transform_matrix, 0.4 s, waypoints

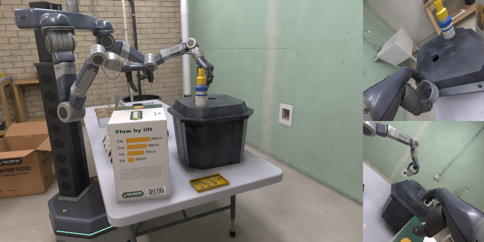R 420 -143 934, 30 29 -91, 66 62 42, 67, tips 15 6 125, 24 88 125, 7 87 125, -10 40 66, -21 39 59. L 650 259 888, 0 0 -100, -76 65 0, 49, tips 14 -14 124, 24 -78 125, 6 -79 125, -10 -43 56, -22 -42 51. Base. Camera 838 -1287 1107, -20 94 -28, 98 20 -4
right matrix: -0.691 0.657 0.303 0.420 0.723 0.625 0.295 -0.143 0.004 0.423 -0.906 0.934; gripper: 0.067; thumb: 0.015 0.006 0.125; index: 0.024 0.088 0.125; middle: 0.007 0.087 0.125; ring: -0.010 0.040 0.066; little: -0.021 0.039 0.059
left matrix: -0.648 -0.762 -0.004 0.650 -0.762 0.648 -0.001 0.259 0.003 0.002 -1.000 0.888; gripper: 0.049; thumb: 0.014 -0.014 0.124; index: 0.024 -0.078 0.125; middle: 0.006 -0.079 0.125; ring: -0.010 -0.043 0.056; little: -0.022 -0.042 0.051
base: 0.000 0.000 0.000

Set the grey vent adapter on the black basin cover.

right matrix: -0.690 0.656 0.304 0.420 0.723 0.626 0.292 -0.143 0.001 0.421 -0.907 0.934; thumb: 0.016 0.005 0.124; index: 0.024 0.087 0.126; middle: 0.006 0.087 0.124
left matrix: -0.647 -0.762 -0.002 0.650 -0.762 0.647 -0.004 0.259 0.004 -0.001 -1.000 0.888; gripper: 0.034; thumb: 0.017 -0.036 0.120; index: 0.023 -0.066 0.123; middle: 0.006 -0.067 0.122; ring: -0.011 -0.042 0.056
base: 0.019 -0.063 -0.121
